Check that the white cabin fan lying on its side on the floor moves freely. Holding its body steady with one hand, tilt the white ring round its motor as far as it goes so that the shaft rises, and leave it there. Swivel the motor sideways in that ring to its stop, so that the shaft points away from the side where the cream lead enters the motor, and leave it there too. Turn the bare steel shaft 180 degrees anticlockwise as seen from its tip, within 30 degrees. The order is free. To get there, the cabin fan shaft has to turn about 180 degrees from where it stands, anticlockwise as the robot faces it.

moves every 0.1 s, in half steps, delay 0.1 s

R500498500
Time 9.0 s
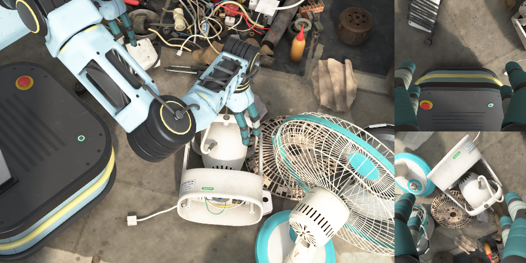C556 R526802465500600500429500571112t519434631i519566631m481566631r481434631e489722404 L451805533500600500571500429112t519566631i519434631m481434631r481566631e375757525

L500498500e498500526
Le497498565
R497498500 Le498492602
Le503482620
Le511470624
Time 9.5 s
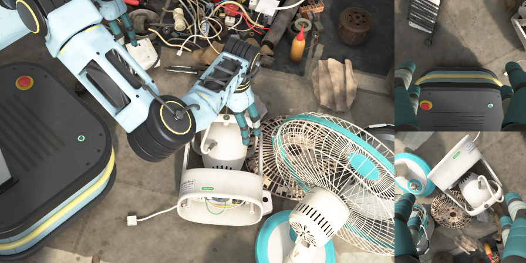C556 R526802465500600500429500571112t519434631i519566631m481566631r481434631e489722404 L451804532500600501571500429112t519566631i519434631m481434631r481566631e375756538

Le518458622
R500496503500502500500t500507500i500493500m500493500r500507500 L500500500494500497500t500493500i500507500m500507500r500493500e518454607
R505488518497512500500t500512500i500488500m500488500r500512500 L514502494487502488500t500488500i500512500m500512500r500488500
R510480536493522499500t500511500i500489500m500489500r500511500 L529504486478506477500t500488500i500512500m500512500r500488500
R513472550490530499500t500511499i500489499m500489499r500511499 L543506480470510467500t500489500i500511500m500511500r500489500
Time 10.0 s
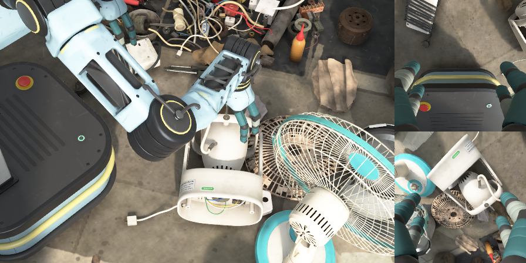C556 R526801468500600499433501574095t519445631i519556632m481556632r481444632e489724406 L453805531505600496570494428095t519555631i519444631m481444631r481556631e377750556

R515470555490532499500t500511500i500489500m500489500r500511500 L547508478467510465500t500489500i500511500m500511500r500489500
R516468556490532499500t500511500i500489500m500489500r500511500 L550508478467510462500t500489500i500511500m500511500r500489500
R516468556490532499500t500512500i500488500m500488500r500512500 L550508478467510462500t500489500i500511500m500511500r500489500
R516468556490532499500t500512500i500489500m500489500r500511500 L550508478467510462500t500489500i500511500m500511500r500489500
R515468557491532498500t500512500i500489500m500489500r500511500 L550508478467510462500t500489500i500511500m500511500r500489500
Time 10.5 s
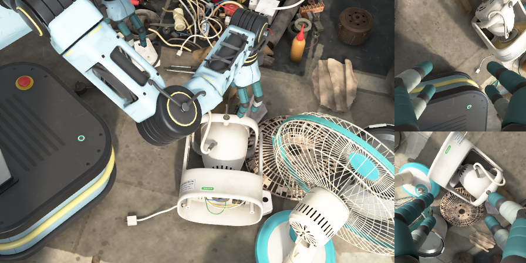C556 R530795478499600492450506586065t519460631i519542631m481542631r481458631e491730416 L463807527526593475560465428066t519540631i519458631m481458631r481542631e374751556

R514470556490532499500t500505500i500489500m500489500r500511500 L551508477469508460500t500495500i500510500m500510500r500490500
R516468556491534498500t500505500i500495500m500495500r500505500 L551508477469508460500t500496500i500505500m500505500r500495500
R515468555490534499500i500495500m500495500r500505500 L551508477469508460500
R516468556490534499500t500508499i500489498m500489498r500511498 L551508477469510460500t500492498i500510498m500510498r500490498
R516468556490532499500t500502499i500497499m500497499r500503499 L550508478469510460500t500498499i500503499m500503499r500498499
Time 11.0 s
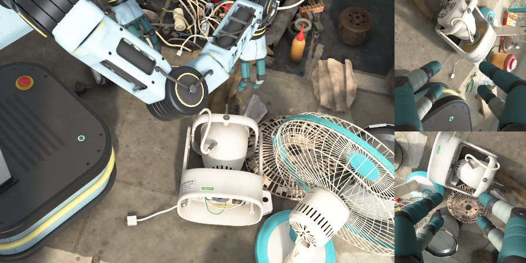C556 R533789489496599486471512595044t519471631i519531631m481531631r481469631e494733430 L474808521545576454542436436047t519531631i519468631m481468632r481532631e373752552

R516468556490532499500t500499500 L551508477467510462500t500501500i500501500m500501500
R516468556491532498500i500503501m500503501r500497501 L553510478467508462500i500497501m500497501
R514468556491532498500 L553510478467508462500
R515470555490532496500 L551510477470508462500i500499500m500499500
R513470550490530499500 L549508477472508463500e609456464
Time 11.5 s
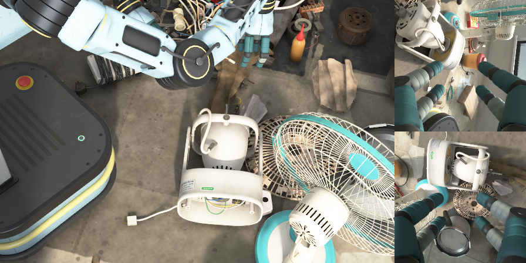C556 R537783500493598480494519598041t519471631i519529631m481529631r481471631e497732447 L485810517557550435518415451044t519531631i519470631m481470631r481530630e382752545

R510478536493522499500 L532504480481504474500r500500501e590460477
L518500489e556470489
L504498496497500494500e521488495
Le508496500
hold
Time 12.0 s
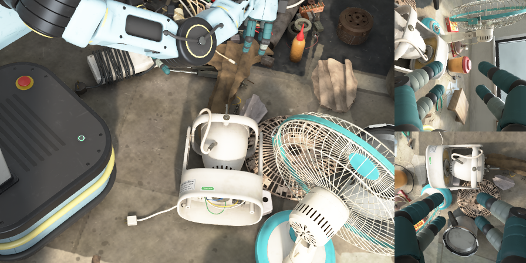C556 R538780506490597477506523597042t519471631i519529631m481529631r481471631e498728457 L490810514562533429504408461044t519531631i519470631m481470631r481530631e396746540

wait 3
R497498500
R497496500 L497498500
R496496499
hold
hold
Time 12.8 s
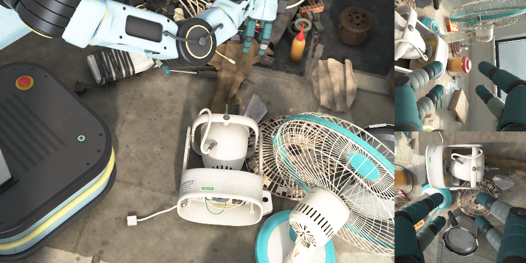C556 R538780506491597477506523597042t519471631i519529631m481529631r481471631e498728457 L490810514561533429504408461044t519531631i519470631m481470631r481530631e396746540

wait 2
R499502501 L497502500e499506501
R499510501e500512503 L497510500e499514501
R499522501e500524503 L497522500e499524501
R499534499e499536501 L499532501e500536500
R499544499e499546501 L499544501e500546500
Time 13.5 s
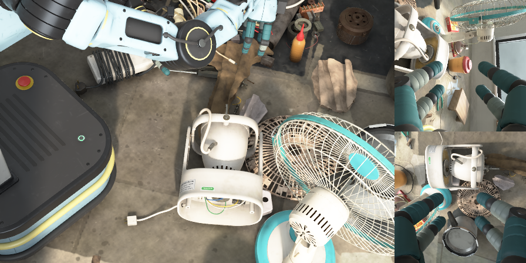C556 R538782506491597478506523597042t519471631i519529631m481529631r481471631e498732457 L490813514561533429504408461044t519531631i519470631m481470631r481530631e396749541

R499554499e499554501 L500554500e507550498
R497564500e497558503 L499564499e517546496
R497566500e497558503 L499566499e524540495
R497562500e497556503 L499562499e520542496
R499556499e500554503 L499556499e510548498
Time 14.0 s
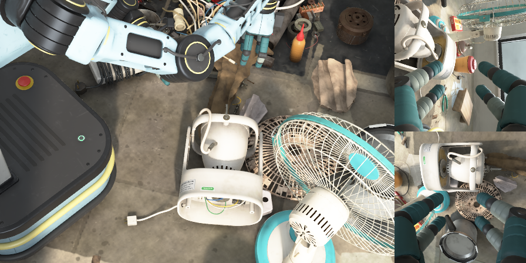C556 R538793506491597477506523597042t519471631i519529631m481529631r481471631e497741457 L490824514562533429504408461044t519531631i519470631m481470631r481530631e398757540

R500554500e500554503 L500554500e506552500
R500554500e500556503 L500554500e501556501
R500556500e500558503 L500556500e500558500
R497556500e499560501 L497558500e500560500
R497558500e499558501 L497558500e501556499
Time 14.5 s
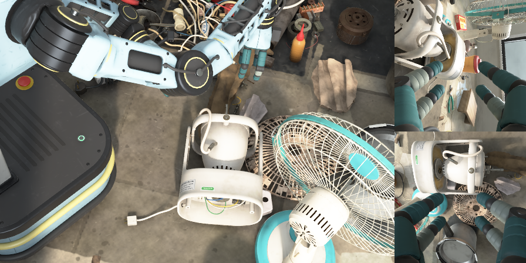C556 R538805506490597477506523597042t519471631i519529631m481529631r481471631e497752457 L490836514561533429504408461044t519531631i519470631m481470631r481530631e399768540

R497554500e500556500 L499554499e497558500
R499556499e499556501 L500554500e500556500
R500556500e499556501 L500556500e503556500
R500558500e499558501 L499558501e503556500
R500556500e500558503 L499556499e500558500
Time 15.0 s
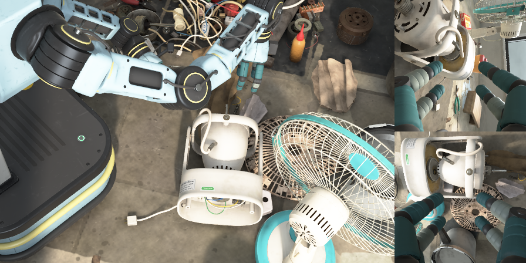C556 R538818506491597477506523597042t519471631i519529631m481529631r481471631e497767457 L490849514561533429504408461044t519531631i519470631m481470631r481530631e399782540

R499556499e499558501 L499556499e500558500
R499554499e500558500 L499554499e497558500
R497556500e499558501 L499556501e503554500
R499556501e499556501 L499556501e504554498
R499556501e500556503 L499556501e503554500
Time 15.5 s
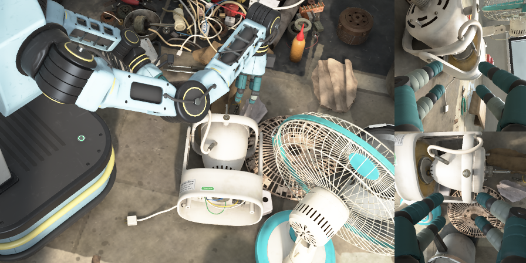C556 R538830506491597478506523597042t519471631i519529631m481529631r481471631e497779457 L490861514561533429504408461044t519531631i519470631m481470631r481530631e399794540

R500556500e500556500 L499556499e500556500
R499554499e500556500 L499556499e500558500
R499554499e500558500 L499554499e497558500
R499550499e500556500 L499550499e489564500
R500542500e501554501 L500542500e476572505
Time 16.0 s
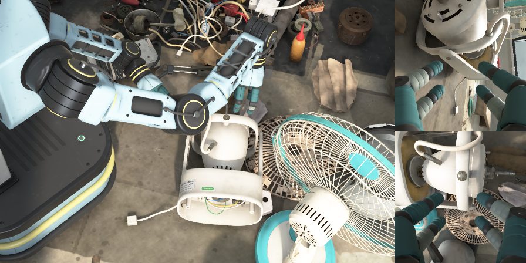C556 R538841506491597478506523597042t519471631i519529631m481529631r481471631e497788457 L490871514561533429504408461044t519531631i519470631m481470631r481530631e399803540

R500530500e501542501 L500530500e476560505
R500518500 L499520501e486538503
Le496514502
hold
hold
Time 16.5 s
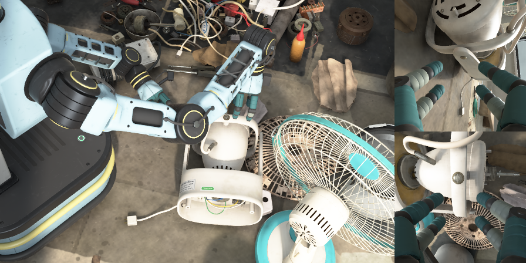C556 R538847506491597478506523597042t519471631i519529631m481529631r481471631e498796457 L490878514561534429504408461044t519531631i519470631m481470631r481530631e396814541

hold
L499498499
R497498500 L499496499e492510500
Re503510500 Le479524505
Re504520498 Le471540508
R500498500e506526500 Le465550511
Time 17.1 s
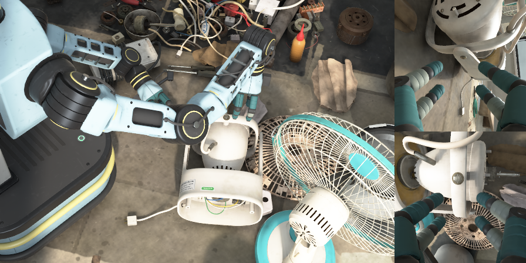C556 R538847506491597478506523597042t519471631i519529631m481529631r481471631e498796457 L490878514561534429504408461044t519531631i519470631m481470631r481530631e395815541

Re506528500 Le467552513
R500500500e506526500 L500500500e474546511
Re504520501 Le483532509
hold
hold
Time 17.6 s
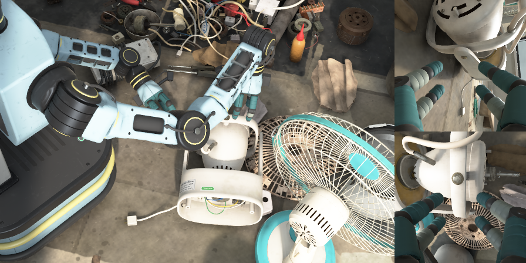C556 R538847506491597478506523597042t519471631i519529631m481529631r481471631e499802456 L490878514561534429505408461044t519531631i519470631m481470631r481530631e388826544

hold
hold
hold
Le501494517
Le503488532
Le506482544
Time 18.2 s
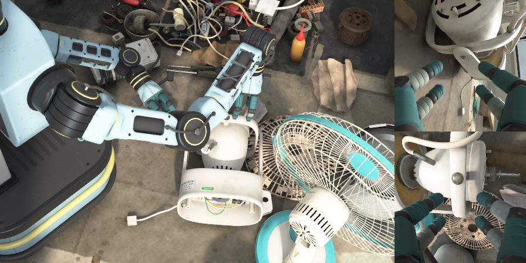C556 R538847506491597478506523597042t519471631i519529631m481529631r481471631e499802457 L490878514562534429504408461045t519531631i519470631m481470631r481530631e388825546

Le509478544
Lt500497500i500504500m500504500r500496500e510476539
R498508496 L504502493t500495499i500508498m500508498r500491498
R497522492500500497500 L515504481t500498500i500502500m500502500r500497500
R495532487 L523508472t500493499i500511498m500511498r500489498
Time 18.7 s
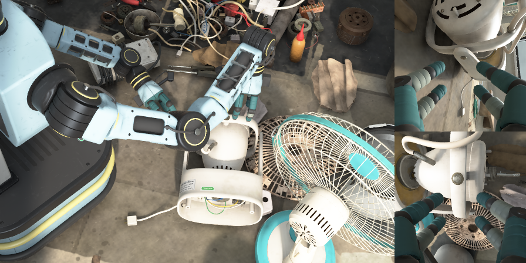C556 R538848506491597477506523597042t519471631i519529631m481529631r481471631e499802457 L490878513562533429505408461037t519527631i519474630m481474630r481525631e390822552

R495536487 L528508466t500499501i500499501m500499501r500501501
R495538487 L528512466
R497538489 L528512466i500496501m500496501
R497530492 L520510475t500501500
R497516494 Lr500501500
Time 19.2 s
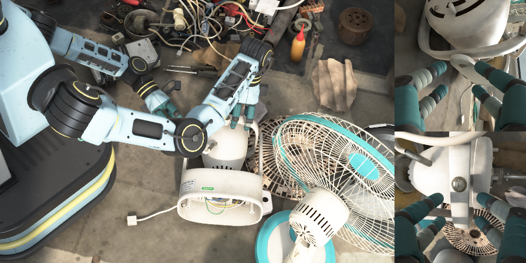C556 R537856503491597477506523597042t519471631i519529631m481529631r481471631e497805454 L496880507561533428504408461035t519526631i519475631m481475631r481525631e398819544

hold
L500500497500500500500
L500500497t500498500
hold
hold
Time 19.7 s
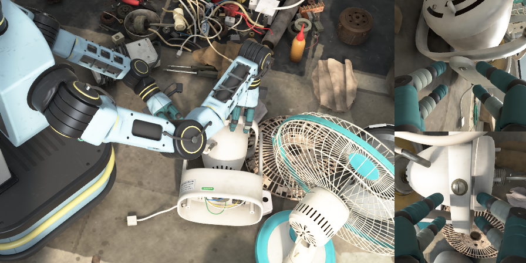C556 R537857503492597477506523597042t519471631i519529631m481529631r481471631e497806453 L497881506562533428504408461037t519528631i519474631m481474631r481526631e401818541

hold
Lt500497499
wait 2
Rt500505500i500494500m500494500r500506500 Lt500499500i500505500m500505500r500494500
Lt500500501
Rt500505500i500494500m500494500r500506500 Li500505500m500505500r500494500
Rt500505500i500494500m500494500r500506500 Li500501500m500505500r500494500
Rt500505500i500494500m500494500r500506500 Lt500499500m500505500r500494500
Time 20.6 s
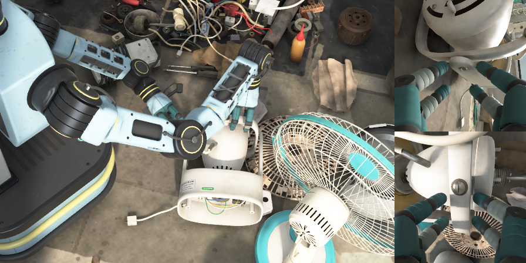C556 R537857503492597477506523597032t519476631i519523631m481523631r481476631e497806453 L497881506562533428504408461034t519528632i519478631m481479631r481520631e401818541

Rt500505500i500494500m500494500r500506500 Li500499500m500505500r500494500
Rt500505500i500494500m500499500r500506500 Lm500505500r500494500
Rt500505500i500494500r500506500 Lm500505500r500494500
Rt500501500i500494499r500501499 Lm500505500r500494500
Rt500503499m500493498r500505498 Lm500505500r500494500
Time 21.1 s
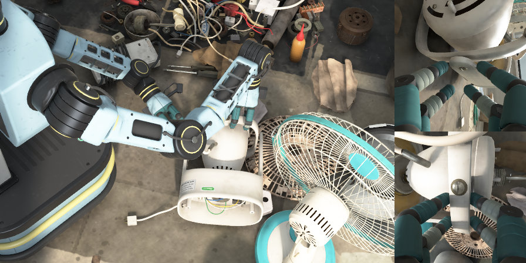C556 R537857503492597477506523597017t519483631i519516632m481520632r481483632e497806453 L497881505562533428504408461035t519529632i519477631m481486631r481512631e401818541

Rt500510496i500485493m500482493r500516493 Lm500505500r500494500
Rt500517492i500476487m500473487r500526487 Lm500505500
Rt500519491i500473484m500470485r500530484 Lm500505500
Ri500474486m500472486r500529485 Lt500497499i500504499m500503499r500496498
Ri500475487 Lt500489497i500515495m500513493r500485492
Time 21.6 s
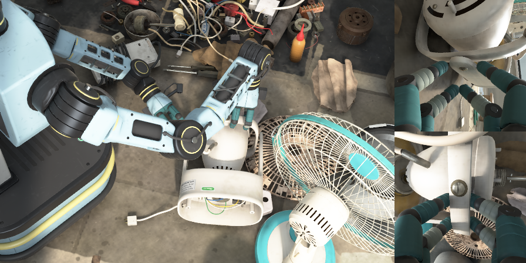C556 R537858503492597477506523597011t519485630i519512630m481516630r481485631e497806453 L497881505561533428504408461036t519529632i519477631m481492631r481506632e401818541

Rt500516493i500476487m500474487 Lt500482494i500525490m500522486r500476485
Lt500479493i500528487m500526483r500472482
Lr500473482
hold
Li500526488
hold
Lt499483495i500523490m500522487r500477485
Lt499487497i500516494m500516491r500482490
R501492499506500500500 Lt499491499i500511497m500511495r500488494
R500490494511500500500
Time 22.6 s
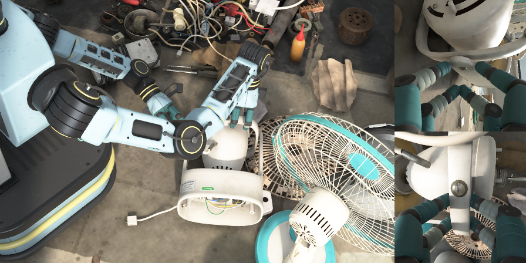C556 R537858502492597477506524597010t518485630i519512630m481515630r481486631e497806453 L497881506562533428504408461030t519527631i519481630m481493630r481504631e401818541

R500488489518500498500
R499488483524500498500 Lt500490498i500511497
R499490477530500497500 Lt500494498i500506498m500507496r500492496
R499492472532500497500 Lm500507497
R500496470535500497500 Lt500497499
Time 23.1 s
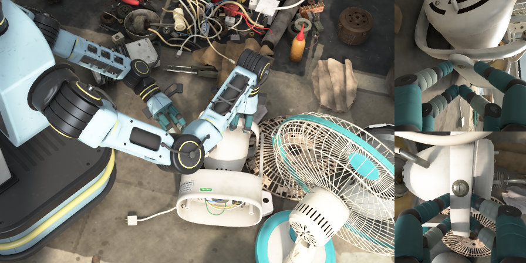C556 R536858499493599492506508599010t518486629i519512630m481514630r481486630e495809442 L497881505561533428504408461024t519524630i519483630m481492631r481504631e401818541

R499498469537498499500 Lt500496500i500505499m500509497r500491496
R500498470537498499500i500474486m500477488
R499500472535498497500
R498500476530500497500 Lt500496499m500510496r500490496
R499498480524500498500 Li500502500r500489496
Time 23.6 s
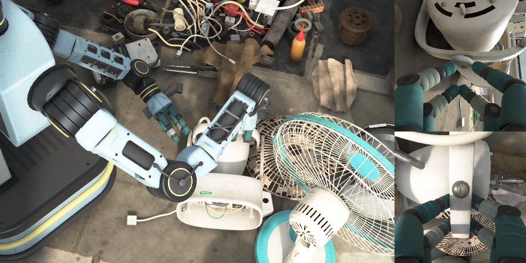C556 R536859494495599516506484599006t518489629i519510630m481512629r481488630e491812427 L497881505561533428504408461017t519521630i519488629m481493631r481504631e401818541

R499496486517500499500 Lt500497499i500502500m500511496r500490496
R502494491510498498500i500477487m500480491 Lt500497499i500504499m500513495r500489494
R500492497 Lt500501502i500497503m500503500r500500499
Lt500499502i500499503
Lt500498501i500500502
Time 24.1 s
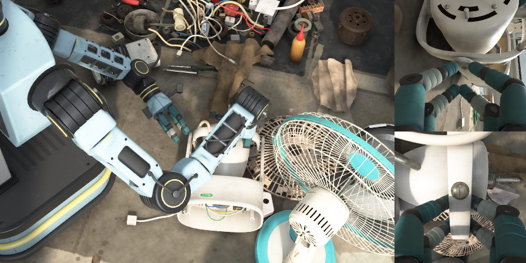C556 R536860493495597523505477597004t518490628i519509629m481510629r481489630e489812423 L497881505561533428504408461014t519519630i519489630m481493632r481506632e401818541

Lt500495500i500504500m500503499r500498499
R500498500500500500500 Lt500501500i500505500
Lt500501500i500505500
Li500504500
Rt500510496m500485492 Lt500494498i500507497m500510496r500491496
Lt500487495i500516491m500520489r500480489
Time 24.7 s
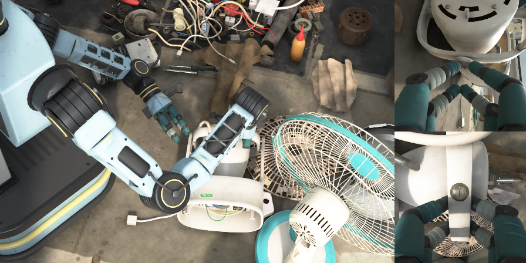C556 R536860493495597523506477597000t518491628i519507628m481507628r481491629e489812423 L497881506561533428504408461009t519518631i519493631m481493632r481507632e401818541

Ri500481489 Lt500481492i500524484m500528482r500472482
Li500520486m500529481r500471481
Li500518488
Lt500504503i500493504m500501500r500499500
Lt500505502i500486504m500491500r500509500e505496507
L493498499t500516502i500473503m500477500r500522500
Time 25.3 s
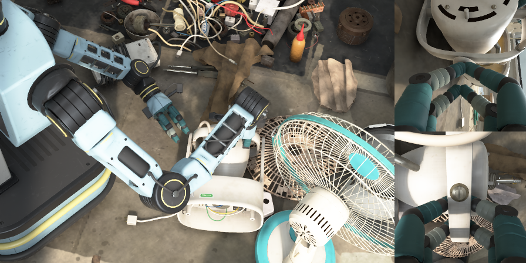C556 R536860493495597523506477597000t518492628i519506628m481507628r481492629e489812423 L497881506561533428504408461000t519511629i519500628m481495631r481506631e401818541

L484498499t500529500i500465501m500468499r500531499
L480498492503500500500t500524500i500473500
L481500485t500513500m500484499r500516499
L486500476506498500500t500503500
L492500473506498500500
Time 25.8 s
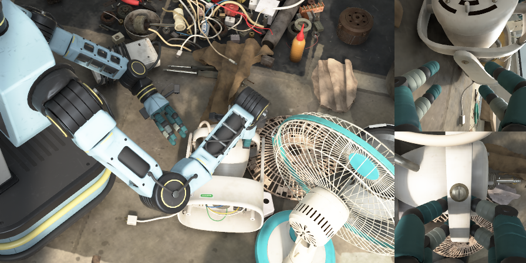C556 R536860493495597523506477597000t518492628i519506628m481507628r481492629e489812423 L495881504562534429504408460060t519540631i519464631m481464631r481536631e397820545

L495498470507498498500t500499500
L496498472507498498500
L496498472
L496498472506498500500
L496500472506498500500
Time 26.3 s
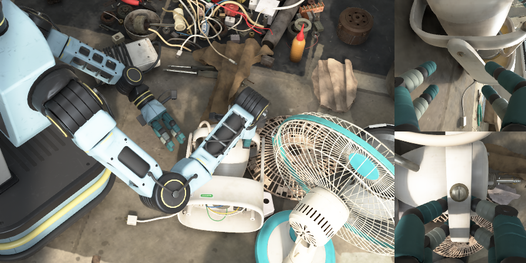C556 R536860493495597523506477597000t518492628i519506628m481507628r481492629e489812423 L493882498563537432505410456061t519539631i519461631m481461631r481539631e394822546

L496500472507498498500
L499500472507498498500
L502498472506498500500
L507498474506498500500
L513496480
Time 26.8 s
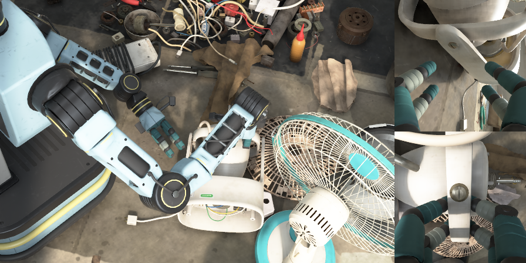C556 R536860493495597523506477597000t518492628i519506628m481507628r481492629e489812423 L493882493564540434505412452061t519539631i519461631m481461631r481539631e393822546

L521498486
L525496493e530484479
L527496495e533482479
L527496498e533480479
hold
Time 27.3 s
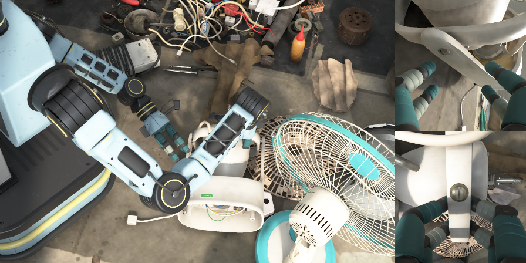C556 R536860493495597523506477597000t518492628i519506628m481507628r481492629e489812423 L497882490564541435505413451061t519539631i519461631m481461631r481539631e398820542

L511498500
hold
hold
hold
Rm500487493r500523486
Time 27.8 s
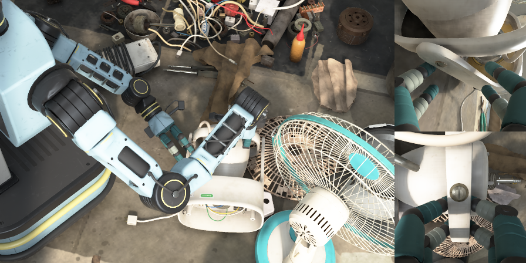C556 R536860493495597523506477597000t518492628i519506628m481507628r481492629e489812423 L500882490564541435506413451061t519539631i519461631m481461631r481539631e401819539

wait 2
L499496499e506492508
L500498500t500495500i500505500m500505500r500495500e509490508
L503498500e510490504
Lt500495500i500505500m500505500r500495500e508494497
Lt500495500i500505500m500505500r500495500
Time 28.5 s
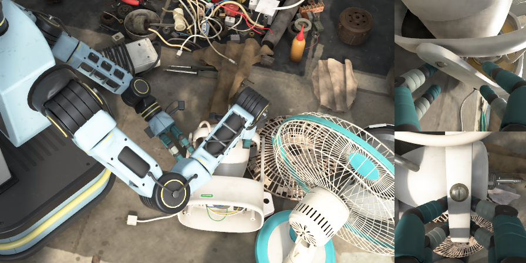C556 R536860493495597523506477597000t518492628i519506628m481507628r481492628e489812423 L500882490564541435506413451053t519534631i519465631m481465631r481535631e402817540

Lt500495500i500505500m500505500r500495500
Lt500495500i500505500m500505500r500495500
Lt500495500i500499500m500505500r500495500
Lt500499500i500499500m500505500r500495500
Lt500501500m500505500r500495500
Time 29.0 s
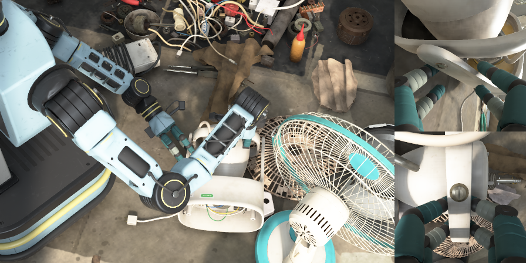C556 R536860493495597523506477597000t518492628i519506628m481507628r481492628e489812423 L500882490564541435506413451046t519529631i519467631m481471631r481529631e403817540

Lm500505500r500495500
Lm500505500r500495500
Lm500505500r500495500
Lm500505500r500495500
Lm500505500r500495500
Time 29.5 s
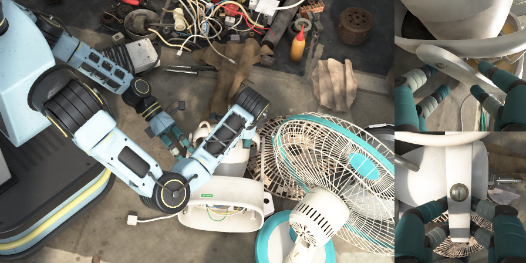C556 R536860493495597523506477597000t518492628i519506628m481507628r481492628e489812423 L500882490564541435506413451048t519530631i519466631m481478631r481522631e403817540

R499490499 Lm500505500r500495500
R498492496 Lm500505500r500495500
R500492492 Lm500505500r500495500
R500494489 Lm500505500r500495500
R499496486 Lm500505500r500495500
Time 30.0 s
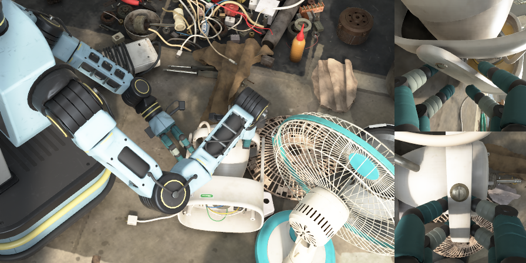C556 R536861492495597523506477597000t518492628i519506628m481507628r481492628e488812422 L500882490564541435506413451048t519530631i519466631m481486631r481514631e403817540

R498498485 Lm500505500r500495500
R498498485 Lm500505500r500495500
R499498486 Lm500505500r500495500
Lm500505500r500495500
Ri499482490m499488494 Lt500499500i500502500m500501500r500499500
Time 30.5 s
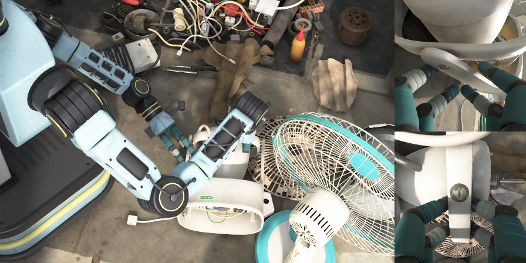C556 R536861490495597524506477597000t518492628i519506628m481507628r481493628e488812420 L500882490564541435506413451048t519530631i519466631m481492631r481508631e403817540

Lt500488497i500518496m500515492r500485492
Lt500477493i500534489m500528481r500472481
Lt500472489i500543481m500535472r500465472
Lt500476490i500542481
R500494497 Lt499476490i500543480m500536472r500464472
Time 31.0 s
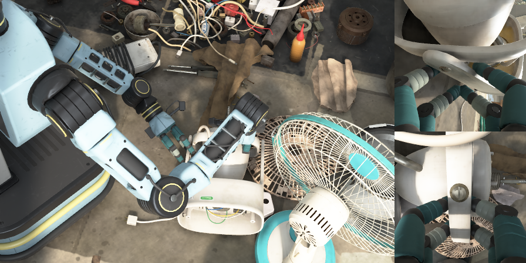C556 R536861490495597523506477597000t518492628i519506627m481507628r481493628e488812420 L500882490564541435507413451035t519522629i519470630m481495630r481505630e403817540

hold
hold
R501492499 L497494500
R500492497 L499490501
R500492494 L497490503
R500492492 L497488506
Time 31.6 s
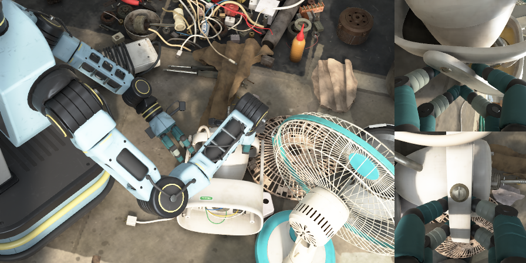C556 R536862489495597523506477597000t518492628i519506628m481507628r481493628e487812419 L500882490564542435508413452034t519521629i519471630m481495630r481505630e403817540

R500494492 L499490507
R501496490 L500492508
R501496490
R500496492 L499492507
hold
